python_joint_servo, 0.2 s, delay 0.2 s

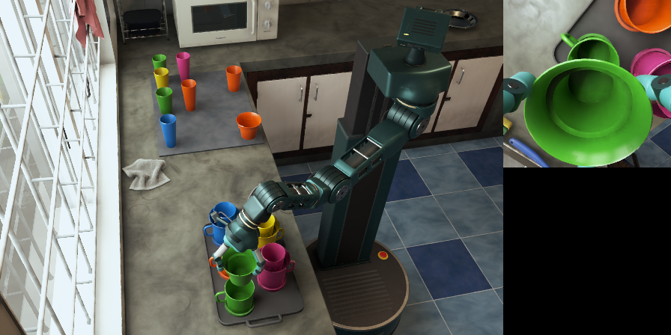R joints 62 71 52 -11 -81 -166, 363 -589 235, 1 -5 -100, -20 98 -5, 90, tips 0 -57 152, 44 26 152, -45 26 152. Torso joints 598. Base. Camera 1160 -746 1375, -70 16 -69, 21 98 1
arm.servo_j([1.088, 1.236, 0.903, -0.192, -1.408, -2.898])
arm.gripper.move(0.090)
arm.move_thumb(0.000, -0.057, 0.152)
arm.move_index(0.044, 0.026, 0.152)
arm.move_middle(-0.045, 0.026, 0.152)
torso.move(0.598)
base.move(0.000, 0.000, 0.000)

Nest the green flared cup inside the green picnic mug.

arm.servo_j([1.097, 1.079, 0.909, -0.191, -1.252, -2.873])
arm.gripper.move(0.075)
arm.move_thumb(0.000, -0.048, 0.152)
arm.move_index(0.032, 0.016, 0.150)
arm.move_middle(-0.033, 0.015, 0.150)
